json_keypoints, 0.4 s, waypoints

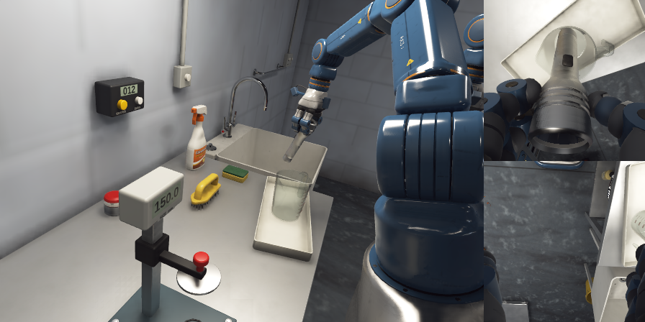R 444 62 428, 0 0 -100, 0 100 0, 115, tips 0 -72 116, 15 70 117, -15 70 117. L 515 394 327, -7 3 -100, 94 -34 -8, 35, tips 0 30 115, 15 -28 118, -14 -28 116. Camera -395 284 592, 86 29 -42, 38 -92 15
{"right": {"points": [443.7, 62.3, 548.1, 443.6, -5.1, 428.1, 443.6, 129.5, 428.1], "thumb": [0.0, -71.6, 115.8], "index": [15.2, 70.4, 117.4], "middle": [-15.2, 70.4, 117.4]}, "left": {"points": [524.0, 391.3, 446.4, 541.2, 384.9, 324.7, 489.7, 403.7, 328.8], "thumb": [0.0, 29.6, 115.5], "index": [15.5, -28.0, 117.6], "middle": [-14.5, -27.8, 116.0]}}

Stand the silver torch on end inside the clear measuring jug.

{"right": {"points": [443.1, 62.5, 548.2, 443.1, -4.8, 428.2, 443.1, 129.8, 428.2]}, "left": {"points": [525.9, 395.2, 442.3, 533.9, 387.6, 321.2, 497.1, 401.1, 324.3], "thumb": [0.0, 22.6, 113.5], "index": [12.5, -18.0, 113.6], "middle": [-13.5, -24.8, 116.0]}}
